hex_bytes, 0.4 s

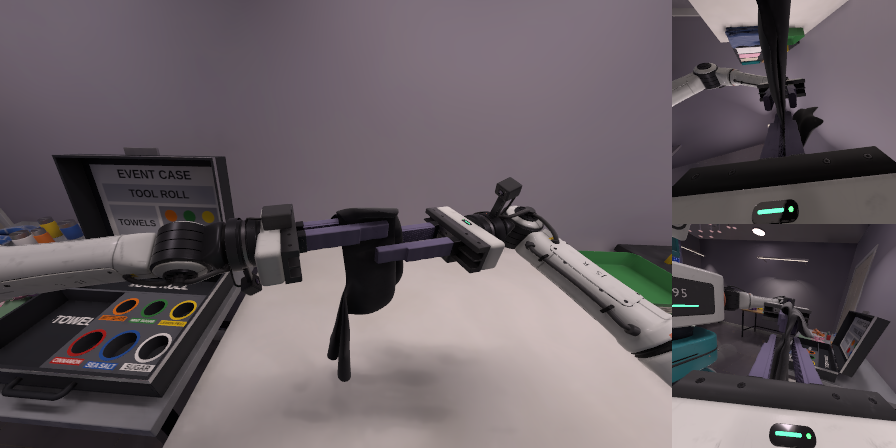R 66 205 284, -97 0 -23, -23 0 97, 29. L 61 170 285, 97 0 22, -22 2 97, 5. Base. Head 12 30. Camera 1392, 0 50 87, 100 0 0

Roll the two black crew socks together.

8097F8916800800800C51800800800800800800FF3800800800800800
